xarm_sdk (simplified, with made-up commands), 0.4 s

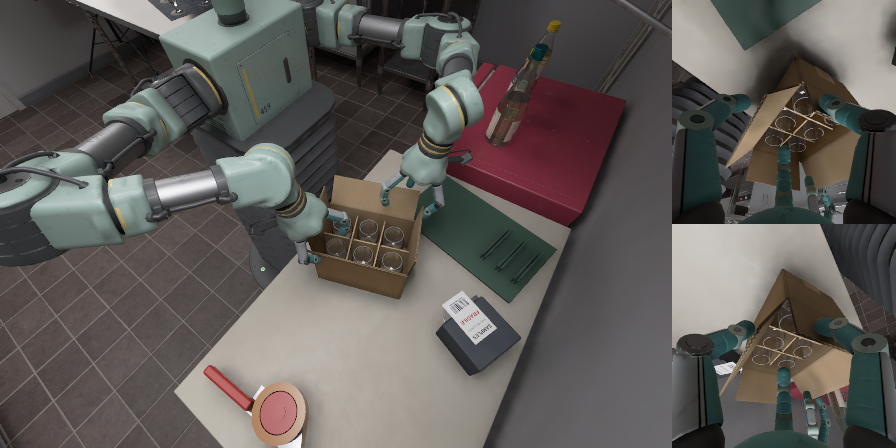R 410 -215 201, 13 23 -96, -37 91 17, 76, tips 0 -45 146, 42 22 147, -39 23 146. L 504 -22 203, -14 -12 -98, 98 -18 -12, 86, tips 0 52 147, 43 -25 147, -43 -25 146. Base. Camera 661 -438 754, -37 41 -83, 79 61 -6
right.set_servo_cartesian([409.9, -215.1, 201.3, 170.0, 11.9, -160.2])
right.set_gripper_position(455)
right.move_thumb(0.0, -45.3, 146.3)
right.move_index(41.8, 22.4, 146.6)
right.move_middle(-39.4, 22.7, 146.4)
left.set_servo_cartesian([503.9, -21.7, 203.0, -173.2, 8.2, 80.8])
left.set_gripper_position(513)
left.move_thumb(0.0, 52.1, 146.5)
left.move_index(43.5, -25.2, 146.7)
left.move_middle(-43.4, -25.3, 146.4)
base.move(0.0, 0.0, 0.0)

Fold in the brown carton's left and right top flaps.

right.set_servo_cartesian([453.3, -196.2, 190.3, 170.1, 9.6, -160.2])
right.set_gripper_position(444)
right.move_thumb(0.0, -45.2, 146.3)
right.move_index(37.1, 23.5, 146.6)
right.move_middle(-39.8, 22.4, 146.3)
left.set_servo_cartesian([467.7, -58.8, 190.3, -175.8, 6.7, 80.4])
left.set_gripper_position(509)
left.move_thumb(0.0, 49.4, 146.5)
left.move_index(44.0, -25.6, 146.6)
left.move_middle(-43.7, -25.5, 146.4)
base.move(-0.1, 0.0, 0.0)
